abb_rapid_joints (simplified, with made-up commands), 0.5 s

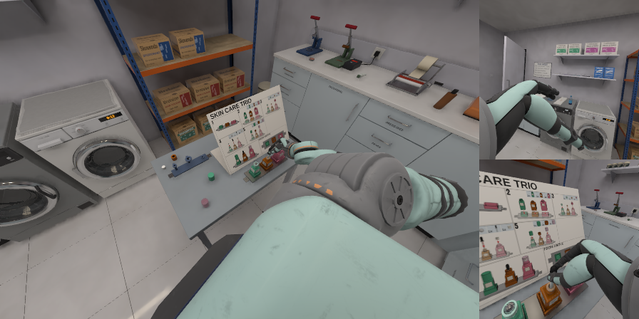R joints -49 50 18 126 23 -46 119, 251 -508 131, 57 21 -80, 39 -92 3, 2, tips 13 28 105, 13 49 106, 6 37 55. L joints -46 55 69 130 118 -44 49, 283 453 471, 65 -61 -46, -76 -51 -40, 81, tips 13 10 103, 18 -89 104, 3 -89 105. Torso joints 409. Base. Head -49 51. Camera 42 -57 656, 41 -47 -78, -75 -66 0
T_ROB_R: MoveAbsJ [-48.8,50.0,17.8,126.5,22.9,-46.4,118.6], v10, fine, tool0;
T_ROB_R: g_MoveTo 2.1;
T_ROB_R: Set_thumb [12.6,28.2,104.6];
T_ROB_R: Set_index [13.1,49.1,106.4];
T_ROB_R: Set_middle [5.5,36.7,55.1];
T_ROB_L: MoveAbsJ [-45.5,55.3,68.9,130.4,117.6,-44.4,48.7], v10, fine, tool0;
T_ROB_L: g_MoveTo 80.6;
T_ROB_L: Set_thumb [12.7,10.3,103.3];
T_ROB_L: Set_index [17.8,-89.0,104.3];
T_ROB_L: Set_middle [3.4,-89.5,105.3];
Set_torso [409.5];
Set_base [0.0,0.0,0.0];
Set_head [-48.6,51.0];

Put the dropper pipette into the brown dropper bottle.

T_ROB_R: MoveAbsJ [-46.2,46.8,14.4,122.7,18.9,-43.4,116.5], v60, fine, tool0;
T_ROB_R: g_MoveTo 0.0;
T_ROB_R: Set_thumb [14.6,37.2,102.6];
T_ROB_R: Set_index [15.1,39.1,102.3];
T_ROB_R: Set_middle [5.5,37.7,54.2];
Set_base [0.0,0.1,0.0];
Set_head [-48.5,51.0];
